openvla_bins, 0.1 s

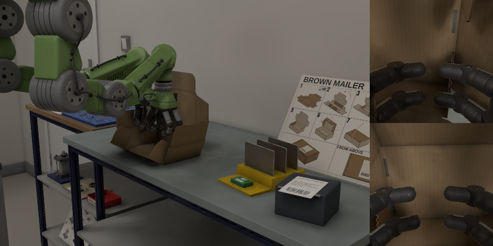R -71 38 1510, -1 96 26, -64 -21 74, 28, tips 18 -23 129, 18 21 128, -18 22 128, -18 -21 128. L -122 24 1629, 15 98 9, -63 2 78, 12, tips 18 14 131, 18 -14 130, -18 -14 130, -18 11 128. Base. Camera 462, -1 -97 -23

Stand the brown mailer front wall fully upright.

122 124 112 134 127 133 64 128 127 129 128 129 129 128 128 129 128 127 129 128 128 128 128 128 128 25 128 128 128 128 128 128 128 128 128 128 129 128 128 128 128
